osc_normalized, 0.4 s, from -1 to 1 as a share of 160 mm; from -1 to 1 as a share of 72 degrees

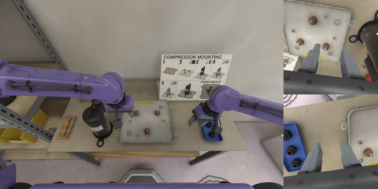R 367 -261 126, -2 13 -99, -4 99 13, 40. L 378 72 201, 12 -12 -99, 5 99 -11, 45. Base. Head 0 52. Camera 125 0 664, 62 0 -79, 0 -100 0

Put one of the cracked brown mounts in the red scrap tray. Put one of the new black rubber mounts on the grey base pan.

[-0.041, -0.529, -0.208, -0.054, -0.009, -0.019, 0.15, -0.030, -0.368, -0.448, 0.054, -0.034, 0.026, 0.03, 0.000, 0.000, 0.000, 0.000, 0.000]
